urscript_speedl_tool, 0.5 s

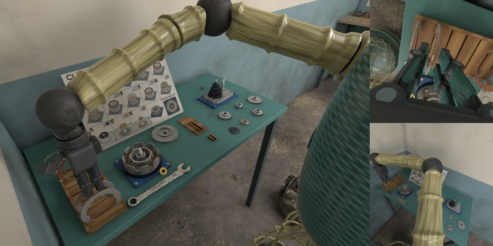R -247 477 370, 0 100 0, -66 0 75, 20. Base. Camera 597, 0 60 80, 100 1 0

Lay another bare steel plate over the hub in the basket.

speedl(in_tool([0.000, 0.001, -0.012, 0.00, 0.00, 0.00]), a=5)
rq_move(255)
set_base([0.000, 0.000, 0.000])
